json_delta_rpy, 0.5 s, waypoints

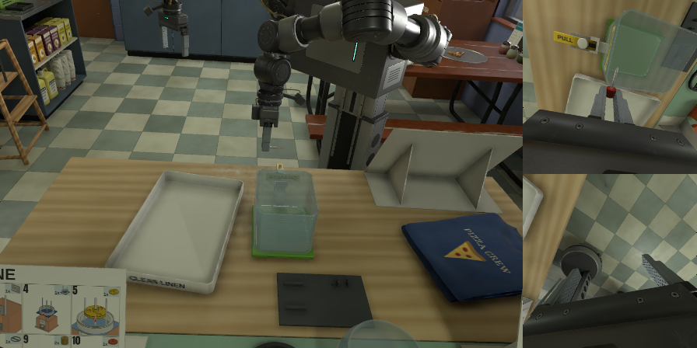R 394 -493 342, 0 0 -100, 0 -100 0, 110. L 498 61 232, 12 10 -99, 70 69 15, 14. Base. Camera 1200 667 781, -62 -54 -57, -69 72 6

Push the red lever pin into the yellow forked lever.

{"right": {"position": {"x": 0.4, "y": 0.9, "z": 0.2}}, "left": {"position": {"x": -15.4, "y": -42.7, "z": -67.1}, "rotation": {"roll": 0.5, "pitch": -1.0, "yaw": -0.5}, "grip": 0.07}, "base": {"forward": 0.1, "left": 0.0, "turn_left": 0.0}}
